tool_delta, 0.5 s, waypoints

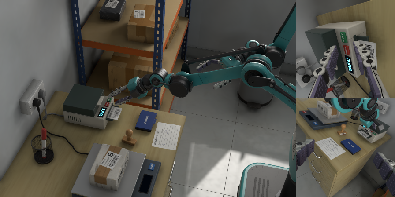R 276 1311 1509, -83 29 -47, -50 -4 86, 116. L -116 1414 1485, -73 66 18, 64 75 -16, 34. Camera 1516, 1 69 72, 100 -2 0

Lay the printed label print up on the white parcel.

R500500500500500500500 L466554487503500500506
